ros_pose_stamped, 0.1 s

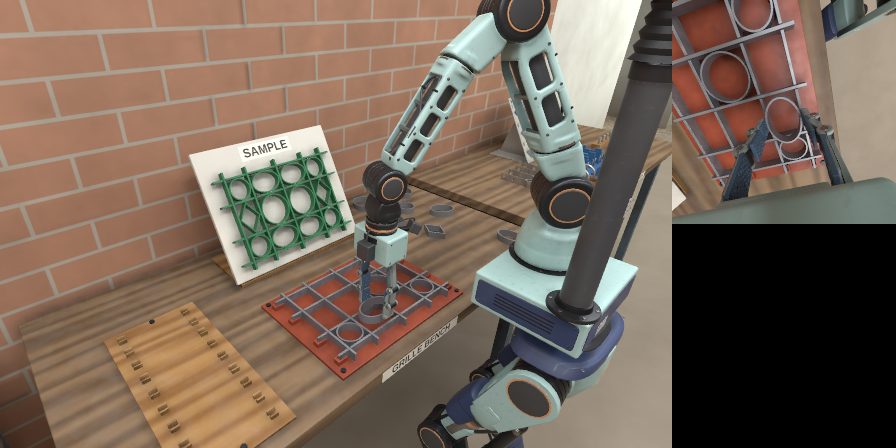R 243 302 70, 1 0 -100, -100 1 -1, 57. Base. Camera -234 847 650, 66 -59 -48, -67 -75 0
pose: {position: {x: 0.2431, y: 0.3022, z: 0.0704}, orientation: {x: -0.705, y: 0.709, z: -0.001, w: 0.004}}
gripper: {position: 0.0574}
base: {forward: 0.0000, left: 0.0000, turn_left: 0.000}

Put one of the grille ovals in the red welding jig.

pose: {position: {x: 0.2431, y: 0.3017, z: 0.0674}, orientation: {x: -0.705, y: 0.709, z: 0.002, w: 0.001}}
gripper: {position: 0.0491}
base: {forward: 0.0000, left: 0.0001, turn_left: 0.000}
